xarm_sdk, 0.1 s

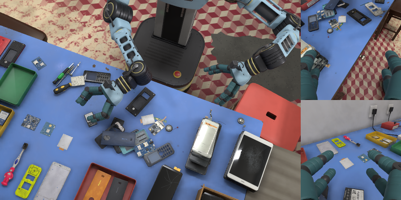R 733 -86 879, 79 -57 -25, -58 -81 0, 57, tips 19 -37 131, 19 36 131, -19 36 131, -19 -37 131. L 470 295 864, 45 -62 -64, -84 -54 -7, 112, tips 19 66 131, 19 -66 131, -19 -66 131, -19 66 131. Camera 1030 204 1867, -38 -10 -92, -36 93 5
right.set_servo_cartesian([733.2, -85.7, 879.0, 179.6, -75.6, -35.3])
right.set_gripper_position(433)
right.move_thumb(18.6, -36.6, 131.0)
right.move_index(18.6, 36.5, 131.1)
right.move_middle(-18.6, 36.5, 131.1)
right.move_ring(-18.6, -36.5, 131.1)
left.set_servo_cartesian([470.3, 295.1, 863.5, -173.8, -49.6, -62.3])
left.set_gripper_position(850)
left.move_thumb(18.6, 66.1, 131.0)
left.move_index(18.6, -66.2, 131.0)
left.move_middle(-18.6, -66.2, 131.0)
left.move_ring(-18.6, 66.2, 131.0)

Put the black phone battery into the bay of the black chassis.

right.set_servo_cartesian([733.3, -86.4, 852.2, 179.5, -75.6, -35.2])
right.move_index(18.6, 36.7, 131.2)
right.move_middle(-18.6, 36.7, 131.2)
right.move_ring(-18.6, -36.6, 131.2)
left.set_servo_cartesian([470.4, 295.1, 836.7, -173.7, -49.6, -62.4])
